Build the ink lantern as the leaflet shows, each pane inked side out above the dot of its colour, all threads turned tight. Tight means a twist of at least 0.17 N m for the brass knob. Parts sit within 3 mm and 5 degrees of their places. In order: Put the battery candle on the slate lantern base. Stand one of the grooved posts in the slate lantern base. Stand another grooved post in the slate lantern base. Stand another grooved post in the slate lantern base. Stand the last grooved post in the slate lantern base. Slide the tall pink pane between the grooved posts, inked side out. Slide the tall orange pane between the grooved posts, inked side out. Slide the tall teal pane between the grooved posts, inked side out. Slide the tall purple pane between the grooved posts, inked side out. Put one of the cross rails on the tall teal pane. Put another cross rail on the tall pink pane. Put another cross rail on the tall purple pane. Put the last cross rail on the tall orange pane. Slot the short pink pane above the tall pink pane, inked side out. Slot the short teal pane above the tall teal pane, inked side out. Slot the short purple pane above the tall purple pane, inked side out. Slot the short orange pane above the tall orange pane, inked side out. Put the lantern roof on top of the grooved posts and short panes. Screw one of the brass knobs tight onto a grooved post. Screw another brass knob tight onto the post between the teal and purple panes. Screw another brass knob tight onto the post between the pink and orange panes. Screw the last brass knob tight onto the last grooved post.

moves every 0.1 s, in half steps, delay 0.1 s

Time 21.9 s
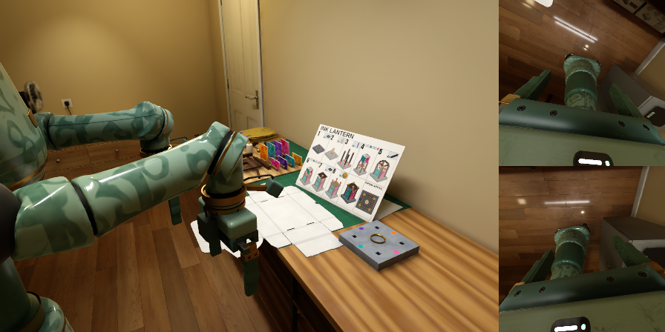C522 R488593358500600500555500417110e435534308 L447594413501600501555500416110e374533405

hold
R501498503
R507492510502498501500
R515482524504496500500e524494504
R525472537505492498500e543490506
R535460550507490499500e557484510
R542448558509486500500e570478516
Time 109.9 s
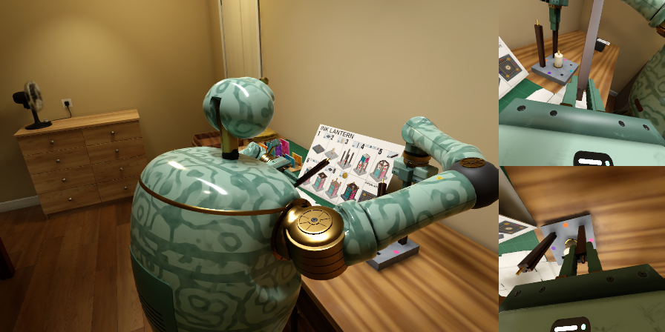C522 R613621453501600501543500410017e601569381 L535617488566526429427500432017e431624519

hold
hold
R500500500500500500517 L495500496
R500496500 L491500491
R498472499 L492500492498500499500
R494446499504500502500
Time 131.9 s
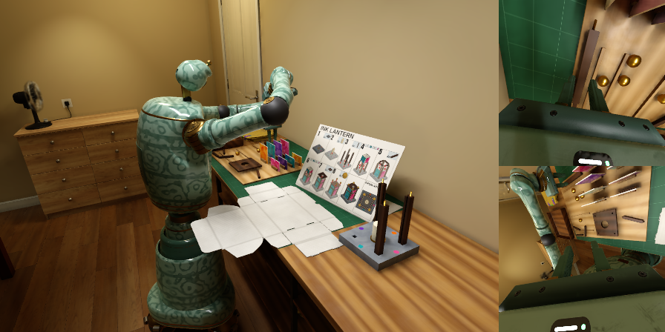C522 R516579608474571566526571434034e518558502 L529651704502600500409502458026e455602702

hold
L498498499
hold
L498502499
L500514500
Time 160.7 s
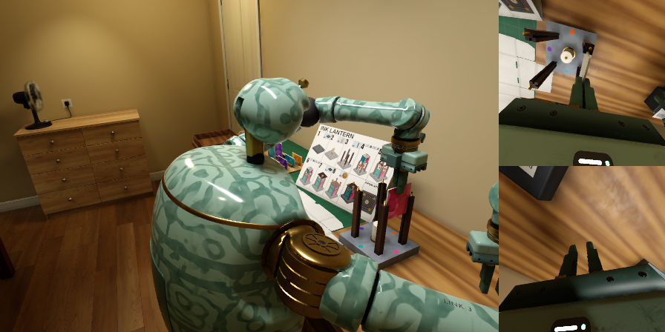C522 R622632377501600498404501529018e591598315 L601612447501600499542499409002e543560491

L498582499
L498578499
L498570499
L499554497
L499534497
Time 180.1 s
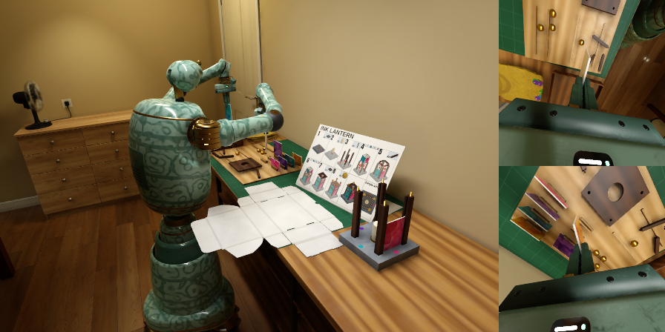C522 R518618651500600502404499527002e522582579 L465592699505600492410501457002e396565709

R522450490501584503500
R520450489501584503500
R520452489501584503500
R522452490501584503500
R522452490498584504500
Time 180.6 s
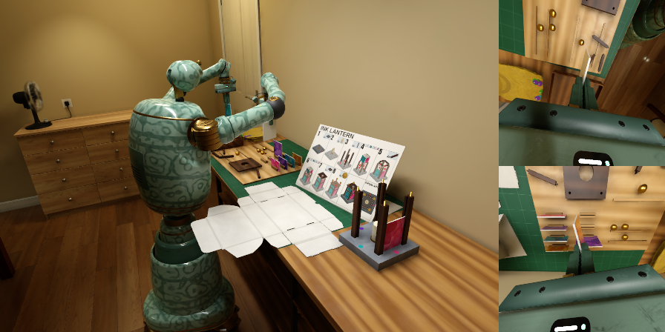C522 R524606648499600504451496587002e523567575 L465592699505600492410501457002e396565709

R523452488498582504500
R522452490500584504500
R520452489500584504500
R520450489500584504500
R520450489499584506500
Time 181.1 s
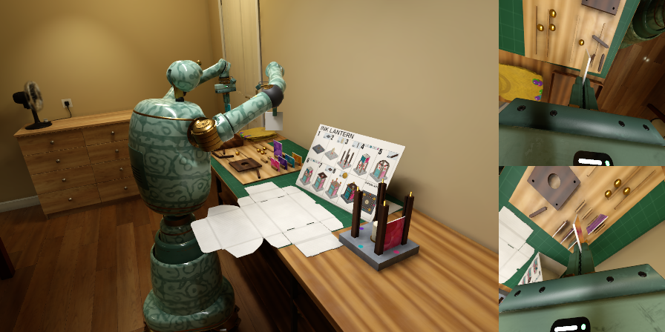C522 R530592645498600506533495594002e519555573 L465592699505600492410501457002e396565709

R522452490499584506500e485472500
R522454490498578505500e487484505
R519458491498572504500e488486508
R512468492498556504500e490492507
R507480494499538502500e497500503
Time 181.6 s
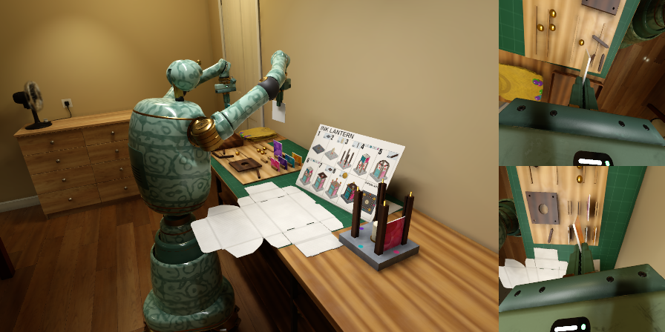C522 R535581643497600507583498556002e516550574 L465592698505600492410501457002e396565709

R505488498500518500500
R501496498
R498500499500500500500
hold
hold
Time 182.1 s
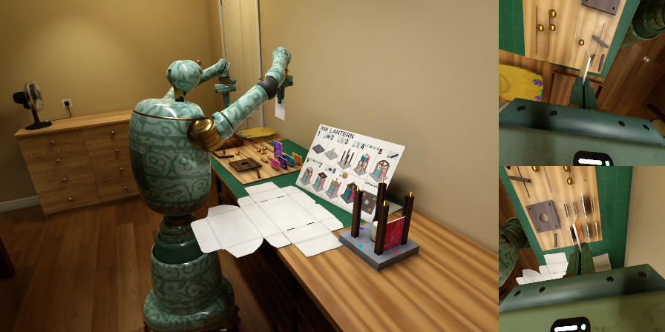C522 R536580643497600507589499545002e516550574 L465592699505600492410501457002e396565709

hold
B497500500
B487499500
B473498500
B460497500
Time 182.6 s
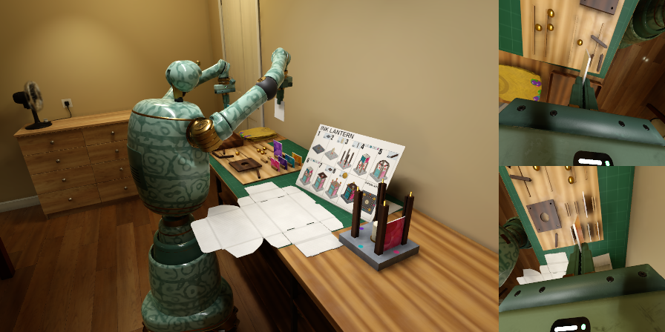C522 R531580638497600507589500545002e512550570 L460592694504600492410501457002e392565705

B450496500
B443495500
B439495499
B440495499
B444495500
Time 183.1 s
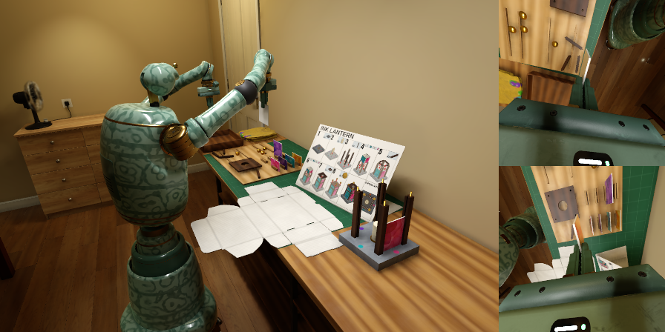C522 R510579619497600507589499545002e489550550 L438592675505600492410501457002e369565685

B452496500
B462497500
B475498500
hold
B497497500
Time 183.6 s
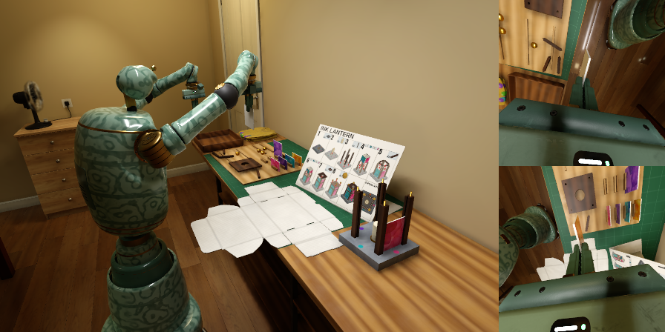C522 R496579607498600508589499545002e477550539 L425592663505600492410501457002e357565674

B498491500
B497485500
R497494492502502501500 B495479500
B493473500
B491468500
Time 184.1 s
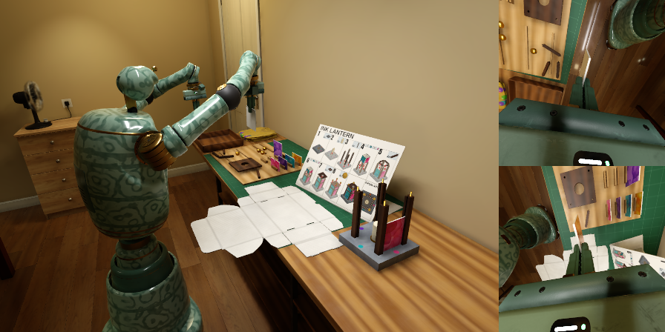C522 R500579599497600507590499544002e480550531 L429592655505600492410501457002e360565665

B490463499
B489458499
R500498496 B488454500
B486450500
B486447500
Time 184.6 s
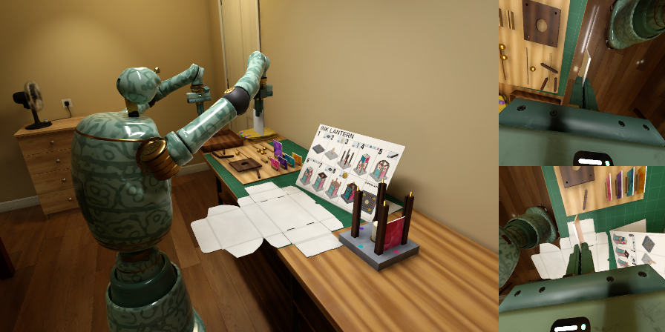C522 R509580577497600507590499544002e489550508 L438592633505600492410501457002e369565643

B485444500
B484442499
B484441499
B484439500
B483439500
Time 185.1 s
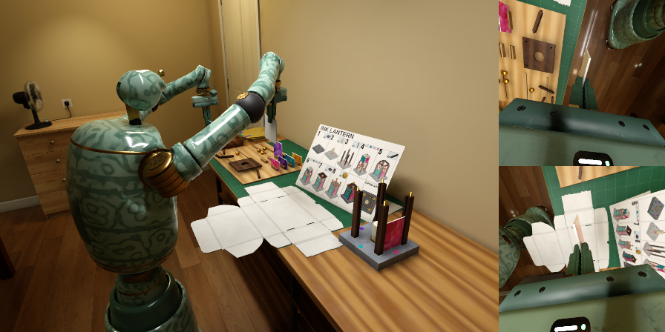C522 R521579547497600508590499544002e500550478 L450592603505600492409501458002e381565613

B483440499
B484442499
B485444500
B486446500
B486448500
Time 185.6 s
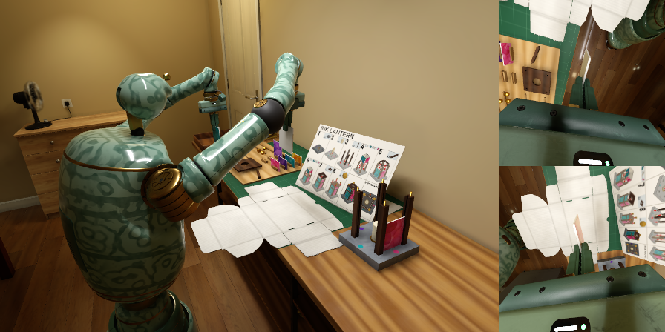C522 R532579517497600508590499544002e512550448 L462592573505600492409501458002e392565584

B487452500
B488456499
B489461499
B491466500
B492471500
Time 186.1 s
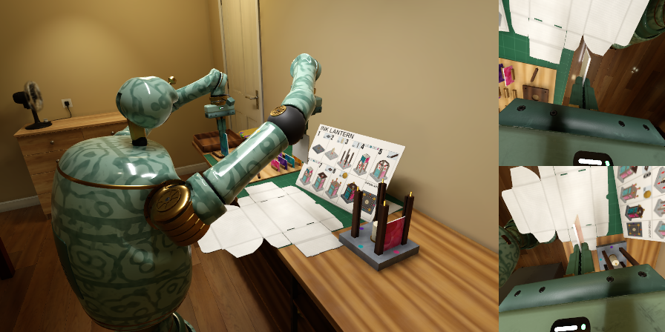C522 R541579495497600508590499544002e520550426 L470592551505600492409501458002e401565562

B494477500
B495482500
B497488500
hold
B501497500
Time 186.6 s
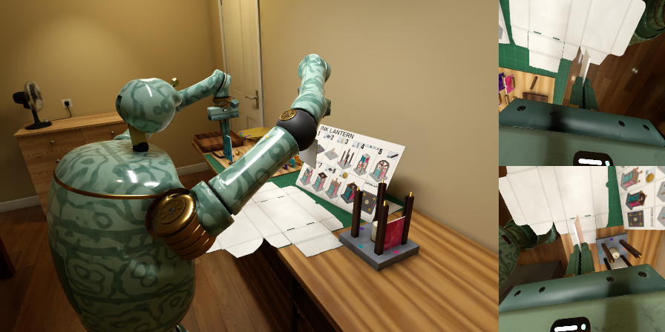C522 R544579487497600508590499544002e523550418 L474592543505600492409501458002e404565554

B503495500
B506491500
B509486499
B511482500
B514479500
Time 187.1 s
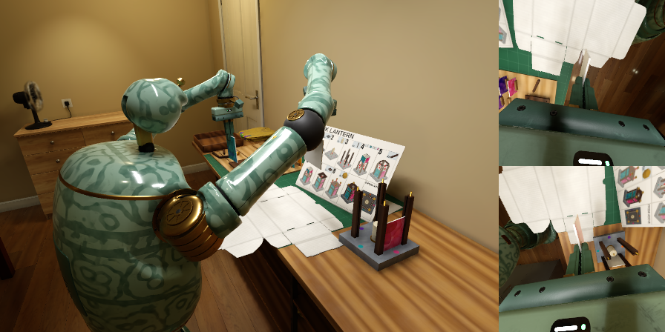C522 R551579484497600508590499544002e530550416 L480592541505600492409501458002e411565551

B516475500
B518472500
B519469499
B521467499
B522466500
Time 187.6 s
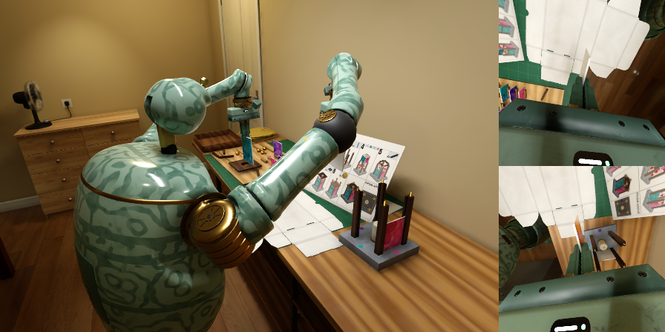C522 R569579477497600508590499544002e547550409 L499592533505600492409501458002e428565545

B522465500
B522465500
B522465499
B521467499
B520468500
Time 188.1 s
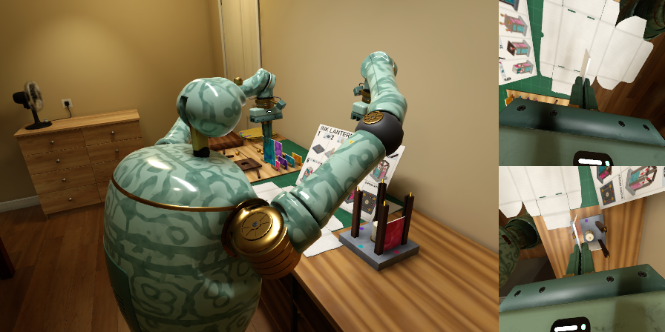C522 R588580469497600508590499543002e567550401 L518592526505600492409501458002e448565537

B518471500
B517473500
B515476499
B513479500
B510484500
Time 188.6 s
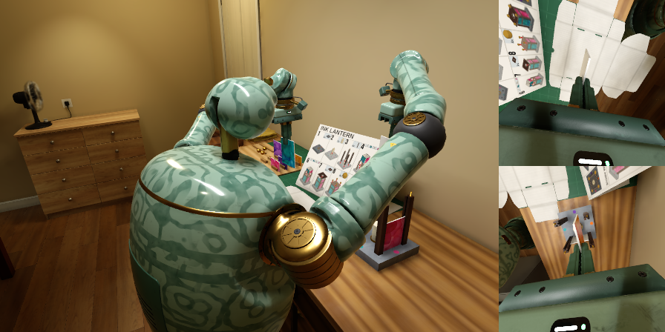C522 R603580463497600508590499543002e582550395 L533592520505600492409501458002e463565531

B508488500
B505493500
hold
hold
hold
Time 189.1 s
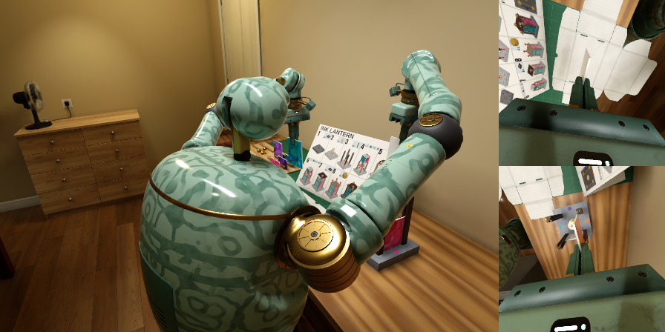C522 R607579462497600508590499543002e586550393 L536592519505600492409501458002e467565529

R503534499
R506568501
R504562500
R500536500
R496514498
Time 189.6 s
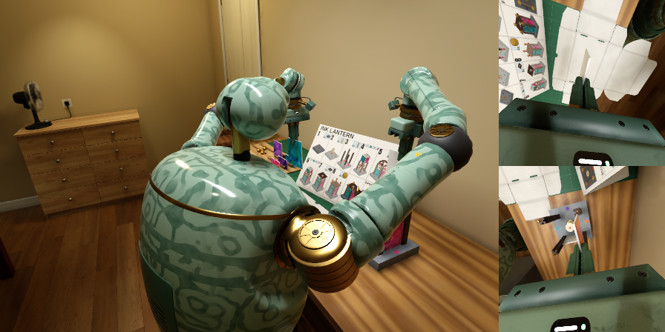C522 R608591462497600507590499543002e590556391 L536592519505600492409501458002e467565529

hold
hold
hold
R500500500
R500504500
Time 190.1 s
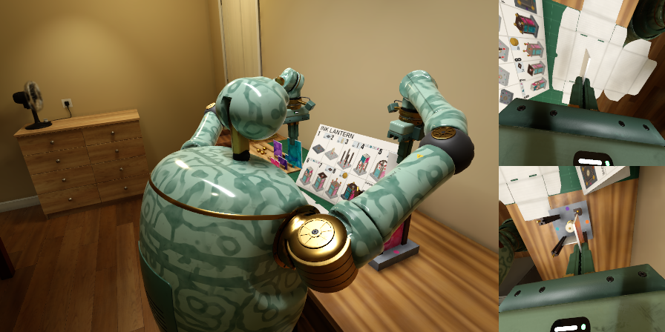C522 R608592462497600508590499543002e591556390 L536592519505600492409501458002e467565529

R500508500
R501510498
R501510498
R500506496
R500504496
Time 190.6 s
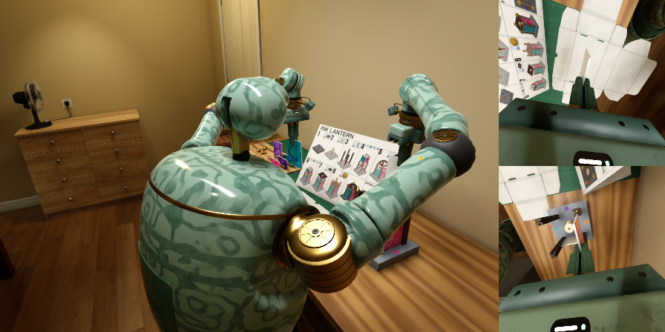C522 R608594462497600508590499543002e592558390 L536592519505600492409501458002e467565529

R500506496
R499508497
hold
hold
hold
R497500503495500498500
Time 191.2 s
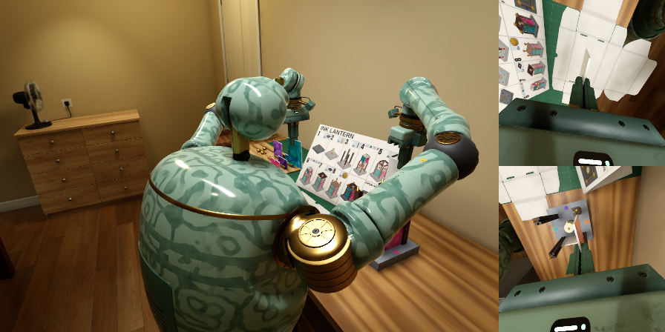C522 R608596461497600508590499543002e592558389 L536592519505600492409501458002e467565529

R494504508489498495500
R493518510489498495500
R495536506494500495500
R497558501
R500574500498500499500
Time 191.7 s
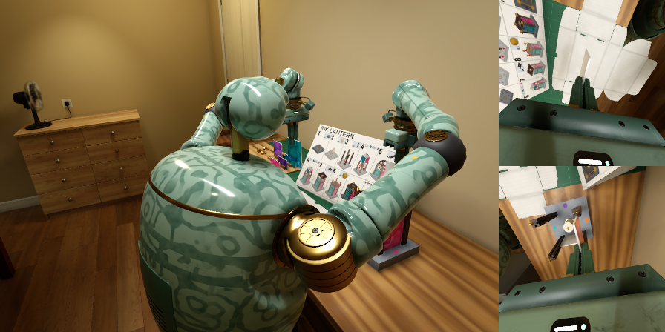C522 R607602463501600501590499544002e591561393 L536592519505600492409501458002e467565529

R500580500
R498582499
R498582499
R498582499
R498574499e508536492
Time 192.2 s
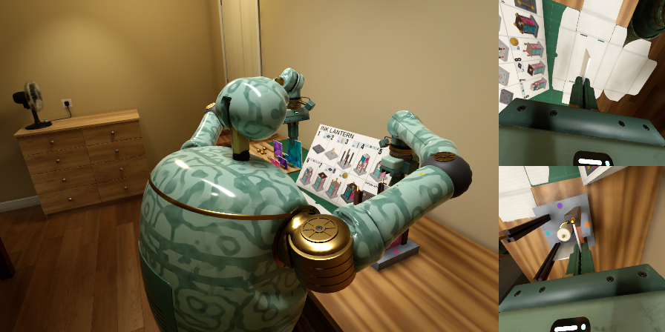C522 R607624464500600500590500544002e595574392 L536592518505600492409501458002e467565529

R498562499
R498540499
R498520499
R498506499
hold
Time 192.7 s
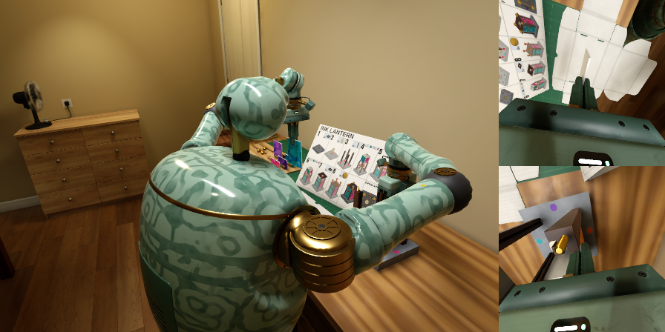C522 R607636464501600500590499544002e596579392 L536592519505600492409501458002e467565529

hold
R501498498500500500513
hold
hold
hold
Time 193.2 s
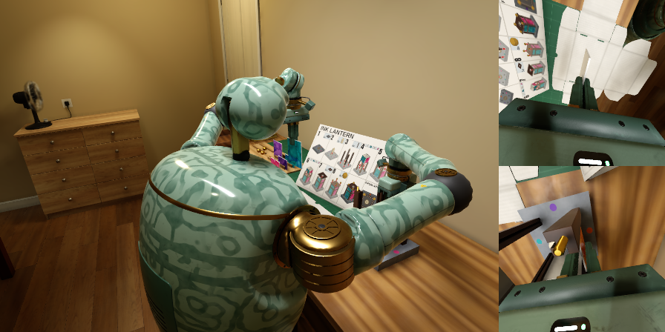C522 R607636463501600500590500544015e596579392 L536592519505600492409501458002e467565529

R498482499500500500503 L513494480
R498452499 L540486445
R500422500 L561480418
R501402498 L572478403
R501392498 L576476398
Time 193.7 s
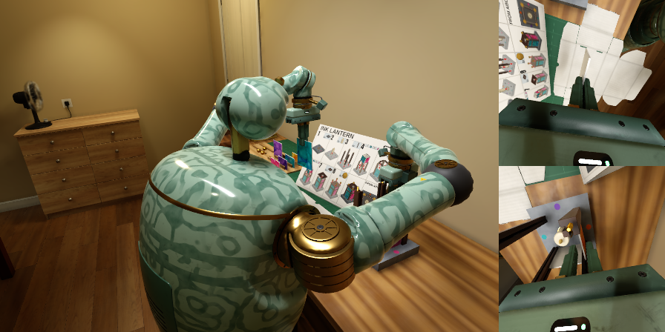C522 R607621463501600500590499544018e595571392 L548589503504600492409501458002e480560524

R502390496 L576476398
R505406483 L576474398501498498500
R514434464 L576476398
R525466439500502500500 L577476396
R536496415 L578476394
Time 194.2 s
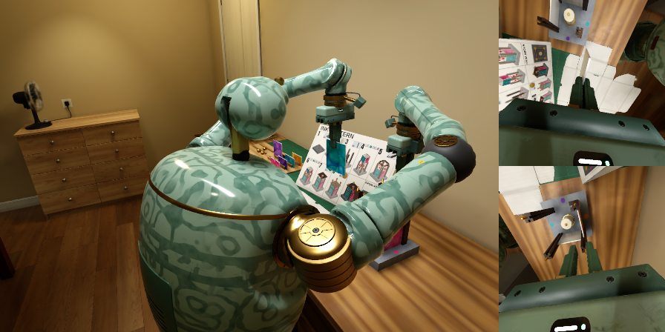C522 R610601456501600500590499543018e594560387 L568582476504600493409500458002e503551507

R540516400 L573482401
R543524394 L566492411
R542526396500502500500 L550514432
R542528396 L530544457
R540526400497502501500 L513556480
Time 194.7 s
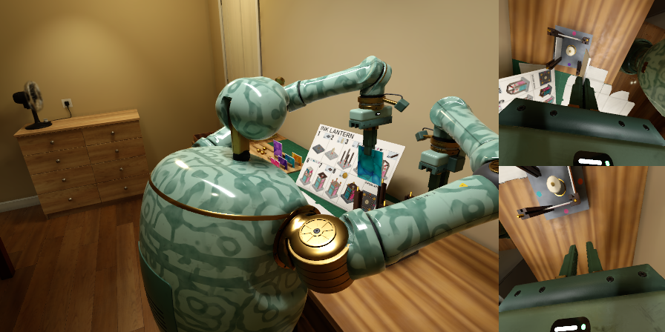C522 R623607426501600501591499542018e602565360 L583587456504600493409501458002e517551488

R539524403 L505548494
R530520422 L500528500
R521514444 L497512501
R512508468
hold
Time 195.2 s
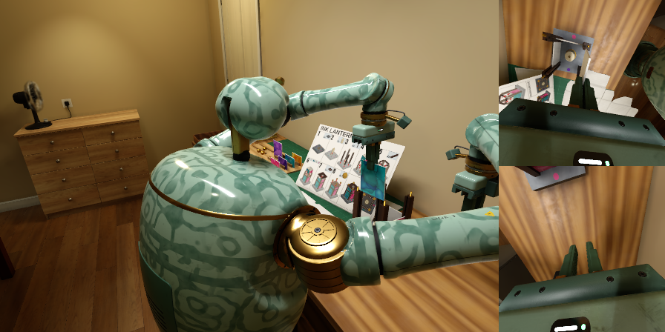C522 R629611411500600500591500542018e602569345 L584592455505600492409501458002e518556490

R501500498
hold
hold
L499500497
L497502497497498501500
L497506497
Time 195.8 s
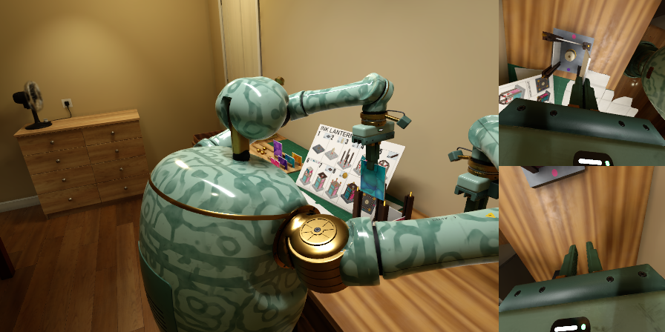C522 R629611411500600500591500542018e602570345 L584593455504600491410500457002e518556490

L498508499
L497508501e504514506
L497506503e501512507
L497506503
L497506501
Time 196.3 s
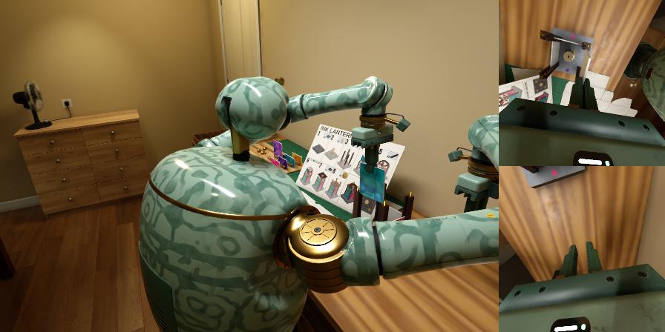C522 R629611411500600500591500542018e602570345 L583595456504600491410500457002e519558492

L498506499
hold
hold
hold
L502500496505500502500
L503506493509502504500
